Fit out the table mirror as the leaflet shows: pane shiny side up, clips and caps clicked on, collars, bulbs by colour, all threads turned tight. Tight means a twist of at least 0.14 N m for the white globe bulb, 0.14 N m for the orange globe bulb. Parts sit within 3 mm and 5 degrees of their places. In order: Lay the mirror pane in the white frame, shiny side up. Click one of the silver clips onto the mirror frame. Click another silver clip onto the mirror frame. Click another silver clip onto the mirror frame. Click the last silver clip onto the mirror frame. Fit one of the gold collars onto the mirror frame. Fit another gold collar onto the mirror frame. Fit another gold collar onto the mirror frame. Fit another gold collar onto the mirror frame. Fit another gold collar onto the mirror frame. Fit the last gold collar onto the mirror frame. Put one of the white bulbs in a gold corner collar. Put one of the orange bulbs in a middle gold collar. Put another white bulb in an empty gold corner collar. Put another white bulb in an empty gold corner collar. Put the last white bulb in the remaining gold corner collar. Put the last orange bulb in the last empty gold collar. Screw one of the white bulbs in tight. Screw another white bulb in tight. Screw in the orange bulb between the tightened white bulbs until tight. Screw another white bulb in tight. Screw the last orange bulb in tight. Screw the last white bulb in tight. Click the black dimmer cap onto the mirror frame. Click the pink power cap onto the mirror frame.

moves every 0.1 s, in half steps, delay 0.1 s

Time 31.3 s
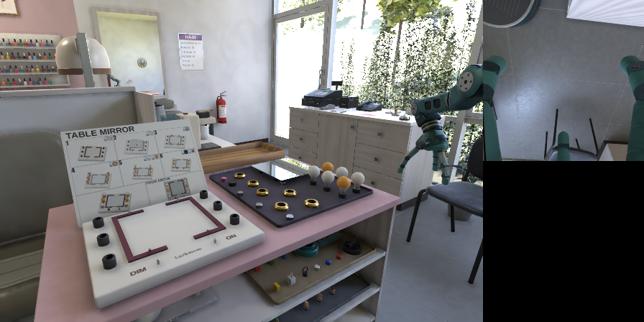C517 R669591492500600500487500599148t500416653i573542653m427542653e665508449

hold
R501490514504506495500t500506500i495497500m505497500
R501474534511514489500t500512500i490494500m510494500
R503454556518522481500t500511500i490494500m510494500
R503440569523530477500t500509500i491495500m509495500
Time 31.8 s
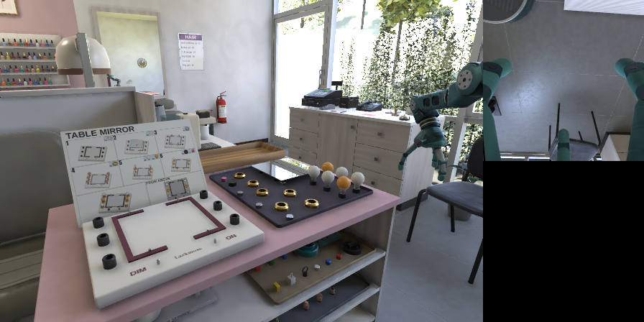C517 R670586499508600506496494600131t500426653i564537653m436537653e663507450

R501426577527534476500t500506500i491495500m509495500
R499422574529536475500t500505500i491495500m509495500
R495418569529538478500t500505500i491495500m509495500
R494412565530542480500t500507500i491495500m509495500
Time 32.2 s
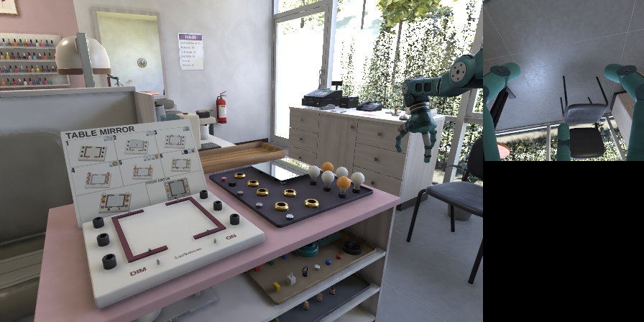C517 R670570514528594521518474595110t500434653i553531653m447531653e660500454

R491410557529542482500t500508500i491495500m509495500
R489406551529542485500t500508500i490494500m510494500
R485404547529544488500t500508500i490494500m510494500
R482404539530544490500t500508500i490494500m510494500
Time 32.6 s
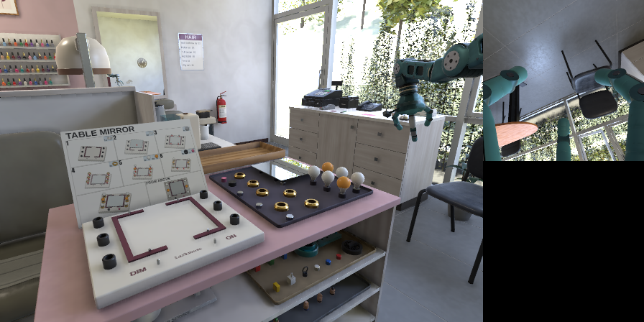C517 R669553524543586527538455581090t500442653i544525653m456525653e656494456

R477404533529546492500t500508500i490494500m510494500
R475404527529546495500t500508500i489494500m511494500
R473404521529546498500t500511500i489494500m511494500
R470408513526544500500t500512500i490494500m510494500
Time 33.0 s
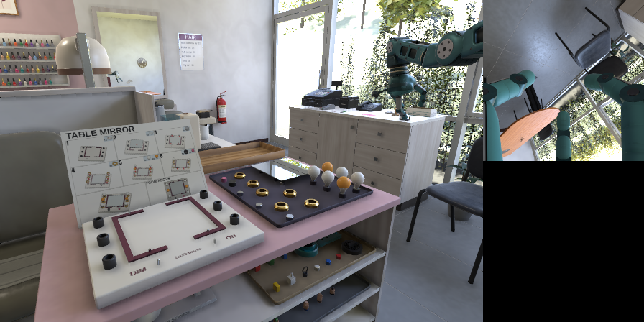C517 R664531531558577528560437550061t500454653i530517653m470517653e650485459

R472420509522540503500t500513500i495497500m505497500
R478440507517530502500t500513499i497498499m503498499
R487464503511518501500t500505499i493496498m507496498
Rt500513495i481489491m519489491
